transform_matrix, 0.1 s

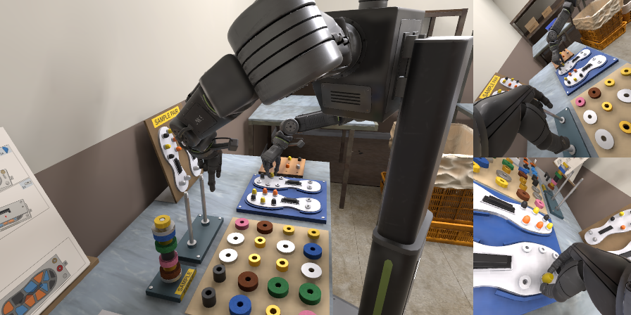R 383 -89 43, 0 0 -100, 26 96 0, 11, tips 13 22 104, 13 52 104, 5 38 52, -9 36 47, -18 35 43. L 263 341 238, 0 0 -100, -54 84 0, 38, tips 13 -5 104, 12 -73 105, 5 -36 63, -9 -33 55, -18 -33 50. Base. Camera -195 779 572, 61 -69 -40, -76 -65 -3
right matrix: -0.964 0.264 0.003 0.383 0.264 0.964 0.000 -0.089 -0.003 0.001 -1.000 0.043; gripper: 0.011; thumb: 0.013 0.022 0.104; index: 0.013 0.052 0.104; middle: 0.005 0.038 0.052; ring: -0.009 0.036 0.047; little: -0.018 0.035 0.043
left matrix: -0.843 -0.538 -0.001 0.263 -0.538 0.843 -0.003 0.341 0.003 -0.002 -1.000 0.238; gripper: 0.038; thumb: 0.013 -0.005 0.104; index: 0.012 -0.073 0.105; middle: 0.005 -0.036 0.063; ring: -0.009 -0.033 0.055; little: -0.018 -0.033 0.050
base: 0.000 0.000 0.000

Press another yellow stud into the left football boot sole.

right matrix: -0.964 0.265 0.003 0.384 0.265 0.964 0.000 -0.094 -0.003 0.001 -1.000 0.058; gripper: 0.013; thumb: 0.013 0.020 0.104; index: 0.013 0.054 0.104; middle: 0.005 0.037 0.053; ring: -0.009 0.037 0.047
left matrix: -0.843 -0.538 -0.002 0.264 -0.538 0.843 -0.003 0.342 0.003 -0.002 -1.000 0.238; gripper: 0.037; thumb: 0.012 -0.004 0.104; index: 0.012 -0.074 0.105
